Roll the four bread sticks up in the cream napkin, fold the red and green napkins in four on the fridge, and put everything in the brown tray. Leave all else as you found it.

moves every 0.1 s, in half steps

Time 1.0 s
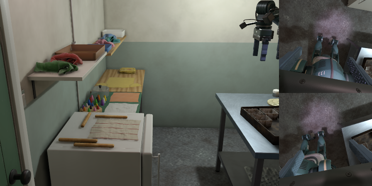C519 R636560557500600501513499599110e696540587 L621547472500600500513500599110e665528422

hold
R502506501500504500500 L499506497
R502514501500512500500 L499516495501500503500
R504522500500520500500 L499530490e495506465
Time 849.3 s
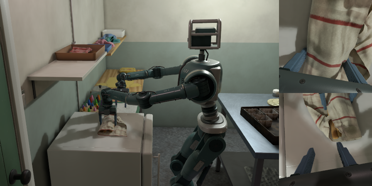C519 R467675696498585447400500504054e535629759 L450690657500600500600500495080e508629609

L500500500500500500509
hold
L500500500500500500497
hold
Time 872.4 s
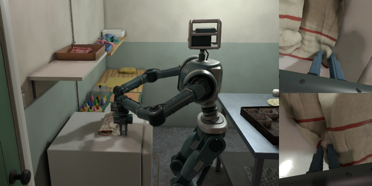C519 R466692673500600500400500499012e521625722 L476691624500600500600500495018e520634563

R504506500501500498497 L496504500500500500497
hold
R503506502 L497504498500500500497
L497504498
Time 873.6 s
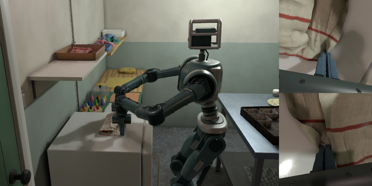C519 R467692673499600500400499499002e521625723 L474691624500600500600500495002e520634564

L496504500
hold
L498504499
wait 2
R503500502499502497500 L498498499
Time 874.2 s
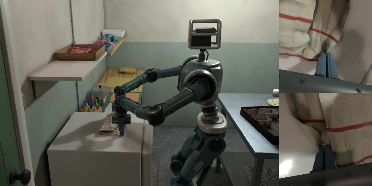C519 R468692673499600500400499499002e521625723 L474691624500600500600500495002e520634565

R505492503499504497500 L496492500
R505482503500506500500 L495482501
R505476503500510500500 L494476503
R501476505500514500500 L492474502
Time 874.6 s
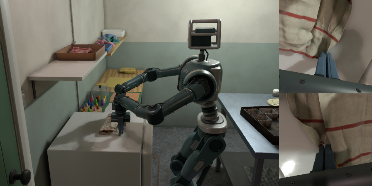C519 R469689673500600500400500504002e521624725 L473688625500600500600500495002e519633565

R500478507500520500500 L489476503
R501480510500524500500 L487478502
R502482513500524500500 L485480503
R498484511500522500500 L482480503
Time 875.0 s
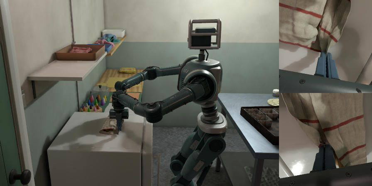C519 R469684675500600500402500520002e521622728 L470683625500600500600500495002e517631566

R496484507500520500500 L482482503
R493484508501518498500 L482482503
R490484508501518498500 L479484504
R486484508500518500500 L477486503
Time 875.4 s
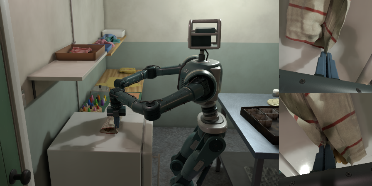C519 R467681677501600500406501534002e521620728 L466679626500600500600500495002e515629569

R484486507502516501500 L477488503
R485490505502512501500 L483490502
R489494503500510500500 L487494502
R494496503 L493498500
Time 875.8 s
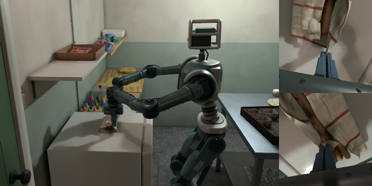C519 R464678678500600500410500543002e520619727 L462677626500600500600500495002e514628572

hold
hold
hold
hold
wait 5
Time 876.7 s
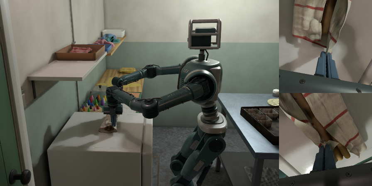C519 R464678678500600500410500543002e520619727 L462677627500600500600500495002e514628572

hold
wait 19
R504502500500496500500 L505504499
R512506500500492500500 L512508500
R516510500502488501500 L518510501
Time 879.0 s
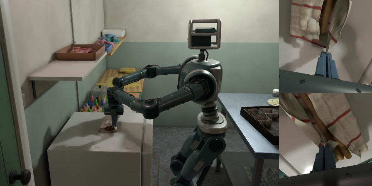C519 R466679678500600500408500540002e520619728 L463678627500600500600500495002e514628571

R519512499502484501500 L522512501
R521514500500484500500 L522516501e507502488
R521516500498484499500 L521518500
R519516499500486500500 L519516504
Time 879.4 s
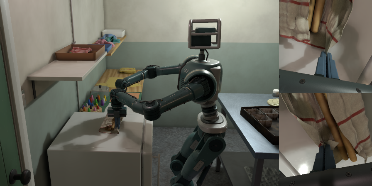C519 R470682678500600500404500528002e521620731 L468681627500600500600500495002e516629569

R517518498501488498500 L519520504
R516518500501488498500 L517520503
R516520500500486500500 L517522503
R516520500500488500500 L515522502
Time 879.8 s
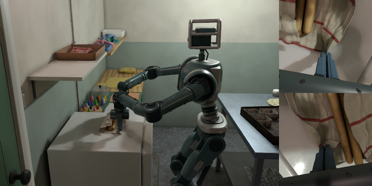C519 R473686678500600500402500519002e522622733 L471686628500600500600500495002e517631568

R517518498500490500500 L515520502
R513516498500492500500 L511514502
R508512498500494500500 L509512501
R503506499500496500500
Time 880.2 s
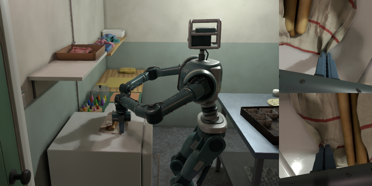C519 R476689677500600500401500514002e522624734 L474689628500600500600500495002e518633567

hold
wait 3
L499498502
hold
hold
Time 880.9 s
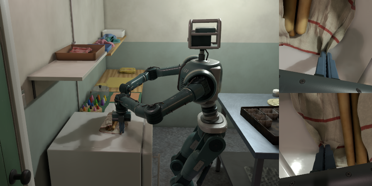C519 R476689677500600500401500513002e523624734 L474689628500600500600500495002e518633567

hold
R503502499 L500506500
R503504499500500500510 L503512499500500500511
R504504500500500500508 L507512500
R507502500500500500514 L513506498500500500520
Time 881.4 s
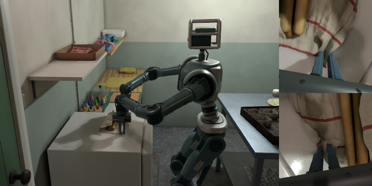C519 R476690677500600500401500513010e523624734 L474691628500600500600500495013e519634567

R510500499 L517500498
R507500500500500500514 L518500497500500500513
R504498500 L514498496
R504494500 L506494497
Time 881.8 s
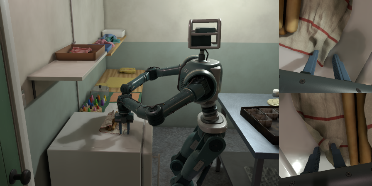C519 R478690677500600500401500513027e523624735 L478691627500600500600500495034e520634565

R502482501 L503484499
R501474503 L501476498
R500470504 L500470496
R501470505 L499468495
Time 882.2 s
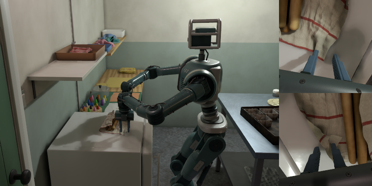C519 R478685678500600500401500513027e523622737 L478686627500600500600500495034e520633564

R500472507 L498472496
R498478508500500500503 L496478495
R497482510 L493480496
R493482512 L490480494
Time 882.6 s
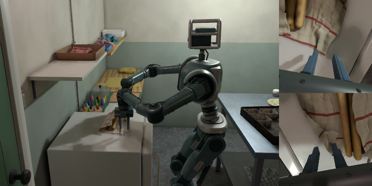C519 R478680679500600500401500513030e523620738 L477681626500600500600500495034e519630563

R491482516 L485480494
R488482516 L482482494
R485484517 L480484495
R484486519500500500503 L476482493
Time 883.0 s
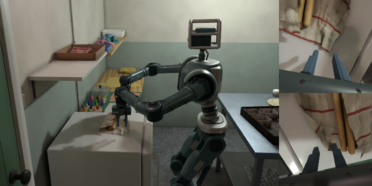C519 R475676683500600500401500513030e523618740 L474677625500600500600500495034e518628564

R482488522 L475484492
R482490522 L475486495
R484492519 L478488494
R490494513 L484492495
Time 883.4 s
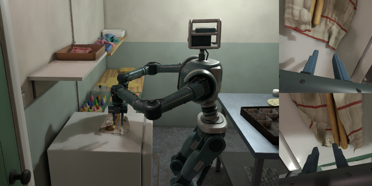C519 R472674687500600500401500513033e523616741 L468674623500600500600500495034e517627566

R494496506 L492498498
hold
hold
L500500500
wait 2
R494502506 L493500505
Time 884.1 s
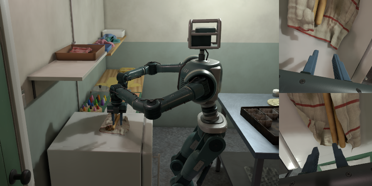C519 R471673688500600500401500513033e523616741 L467673623500600500600500495034e516626566

R484502511 L485502510500502500503
R476504516 L476504516
R471504518500500500503 L471504518500504500504
R470504520 L468504519500506500500
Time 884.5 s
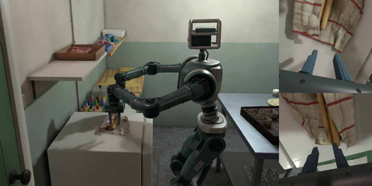C519 R467674691500600500401500513036e523616740 L463674626500600500600500493039e514626571

R469502521 L468504519
R469502521 L467504520500504500500
R467504520 L467504520500506500504
R467504520 L470504520
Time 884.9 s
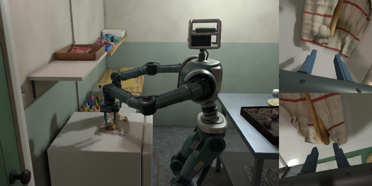C519 R460675696500600500401500513036e522616737 L456675630501600500599499489043e511626579

R470504520500500500503 L471504518499504502500
R476502516 L475504515499504502500
R484502511 L484502511
R491500507 L493502505
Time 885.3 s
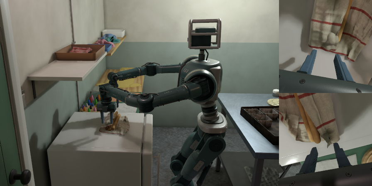C519 R455675699500600500401500513039e521616733 L451675633500600500599500487043e509625585

hold
L500500500
hold
R500500500500500500497 L500500500503500499500
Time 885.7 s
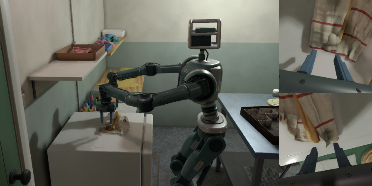C519 R455675700500600500401500513039e521616733 L450676634500600500599500487043e508625586

R499504502496500500500 L502502501507500500500e503498488
R497508505490500501493 L504506500513500498496
R495514509485500503500 L507508504518500497500
R495516509482500503495 L509510505523500497496
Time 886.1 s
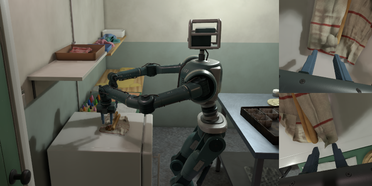C519 R454677701499600492401500513028e522618736 L451677634502599510599500487036e509626583

R495520504480500502500 L507512504524500498500
R496520502480500502500 L505512503525500496500
R497520501480500502500 L504514505524500495500
R497520501482500503497 L503514506521500496500
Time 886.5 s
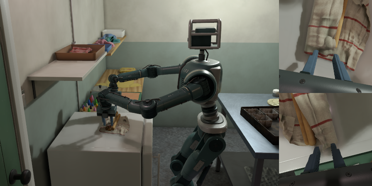C519 R453682701497597477401500513024e524622740 L453680635504596528599499487036e512630578

R499520497483500502500 L504516509520500498500
R499520497483500502500 L503516506517500498497
R498518499487500502500 L502512504513500498500
R500512500492500502500 L501508503510500499500
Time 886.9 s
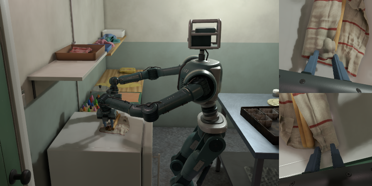C519 R453686701496594467401500513024e526626743 L453682636506592539599500486033e514634576

R500506500 L501506503
R500502500498500499500
hold
hold
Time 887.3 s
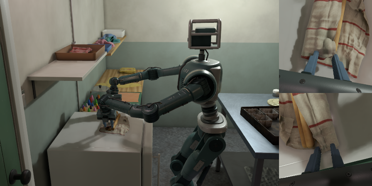C519 R453686701496594466401500513024e526627743 L453683637506592540599500487033e515635575

hold
hold
R501500498
hold
hold
R500500500
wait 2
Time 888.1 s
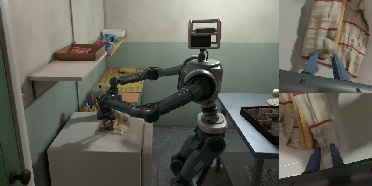C519 R453686701496594466401500513024e526627743 L453683637506592540599500487033e515635575

R501500498500500500497 L502500501500500500497
R503500499 L503500499
R503500499500500500497 L503500499500500500497
L504500500500500500497
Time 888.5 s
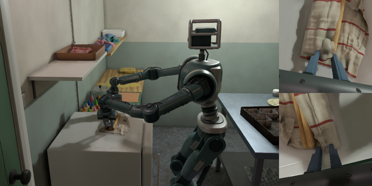C519 R453686701496594466401500513018e526627743 L454683637506592540599500486027e515635575

R503502499500500500497 L504502500
L504502498500500500497
R504500500500500500497 L504500498
L504500500500500500497
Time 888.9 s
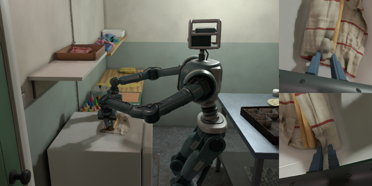C519 R454686700496594466401500513012e526627744 L455683636506592540599500486021e515635574

R503500499500500500497 L504502500
L505502499500500500497
R503500499500500500497
R503500499 L503500499501500498497
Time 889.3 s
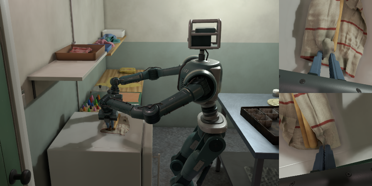C519 R454686700496594466401500513002e527627745 L455683636505592540599500487015e516636573

R503500499500500500497
L502500501500500500497
hold
R500500500500500500507 L500500500500500500497
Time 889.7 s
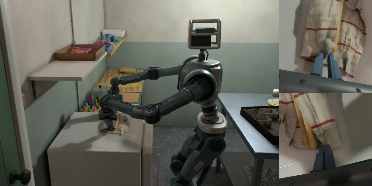C519 R455686700496594466401500513002e527627745 L456683636506591540599500487008e516636573

hold
L500500500500500500497
hold
hold
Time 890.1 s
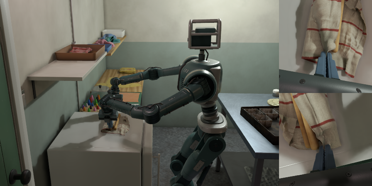C519 R455686700496594466401500513002e527627745 L456683636506591540599500487002e516636573

hold
hold
hold
L500502500
hold
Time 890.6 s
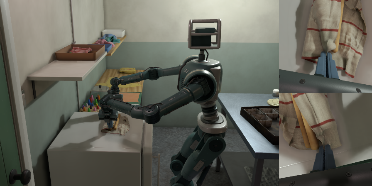C519 R455686700496594466401500513002e527627745 L456683636506591540599500487002e516636573

hold
hold
R499494502 L501494498
R501488503 L500488496
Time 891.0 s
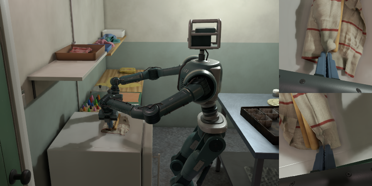C519 R455685700496594466401500513002e527627745 L456683636506591540599500487002e516636573

R503480502 L500484493
R506478501 L500484493
R508480502 L497486494
R508484502 L497488494
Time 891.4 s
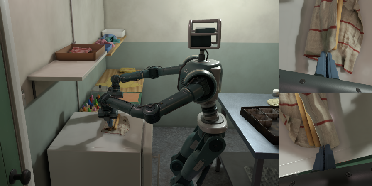C519 R456681701496594466401500513002e527625747 L455680635506591540599500487002e516634572

R512490500 L500494493
R514492499 L505498491
R519496499 L511502490
R522498499 L515502490
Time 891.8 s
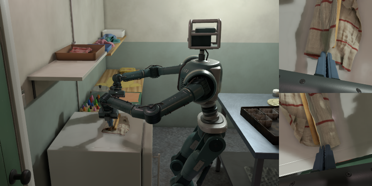C519 R459680700496594466401500513002e529625751 L457679633506591540599500487002e517634570

R522500499 L516504493
R521500500 L515506495
R518506501 L512510495
R518510501 L509512496
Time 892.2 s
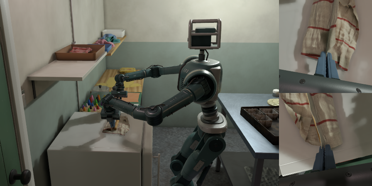C519 R464680699496594466401500513002e531626754 L460681633506591540599500486002e519635568

R513510501 L506510497
R509508501 L505508496
R504506500 L502506497
hold
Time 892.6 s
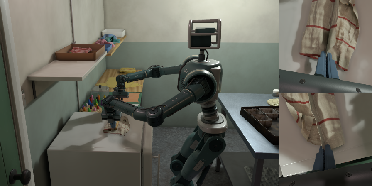C519 R465681699496594466401500513002e532626756 L461682632506591540599500487002e519636567

R501502503
hold
hold
hold
hold
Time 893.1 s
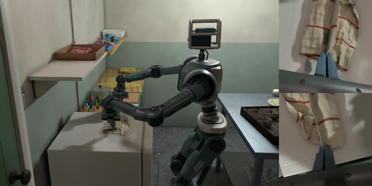C519 R465681699496594466401500513002e532627756 L461682632506591540599500487002e519636567

hold
hold
hold
hold
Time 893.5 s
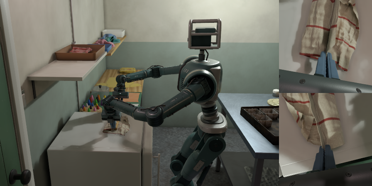C519 R465681699496594466401500513002e532627756 L461682632506591540599500487002e519636567

hold
hold
hold
hold
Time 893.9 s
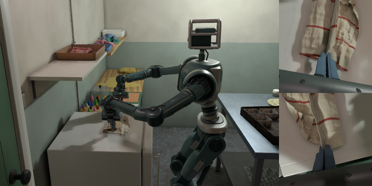C519 R465681699496594466401500513002e532627756 L461682632506591540599500487002e519636567

hold
R501502503 L502502497
R503504502 L505504496
R506506501 L506506497
R508508502 L508508498
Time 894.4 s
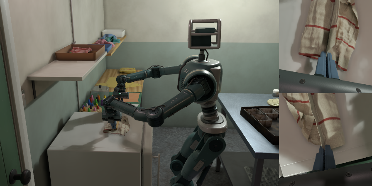C519 R466682699496594466401500513002e532627756 L462683632506591540599500487002e520637566

R508508502 L509510496e505498491
R508508502 L509510496e505498491
R506510501 L506510497e504500493
R506512501 L505512496
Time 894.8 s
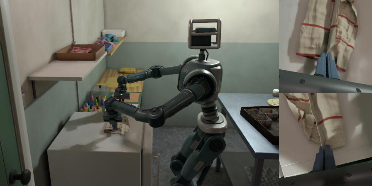C519 R468683699496594466401500513002e533628757 L463684632506591540599500487002e521637565

R506512501 L505514496
R506510501 L505514496
R503508502 L504512498
R501508503 L501508498
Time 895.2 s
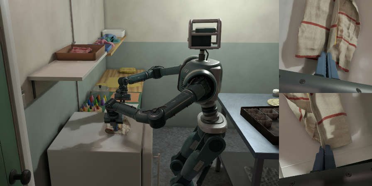C519 R469685699496594465401500513002e534629758 L464687632506591540599500487002e522638564

R500506504
hold
hold
hold
R496500502 L497498498
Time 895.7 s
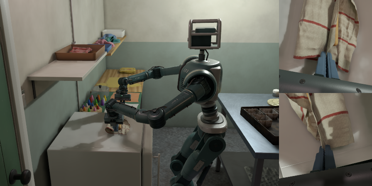C519 R469686699496594465401500513002e534629758 L465687632506591540599500487002e522638564

R495496504 L497496498
R493492505 L494492499
R491490504 L491490499
R488492505 L488490500
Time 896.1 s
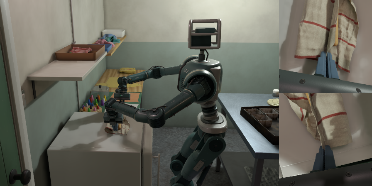C519 R468684699496594466401500513002e533628757 L463686632506591540599500487002e521637565

R488492505 L489492498
R488494505 L489492498
R488494505 L488492500
R486496504 L486494501
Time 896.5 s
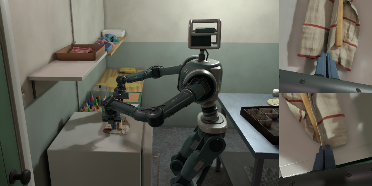C519 R466683699496594466401500513002e532627756 L461684632506591540599500486002e520636566

R486498504 L486496501
R489498503 L488498500
R494498503 L492498498
hold
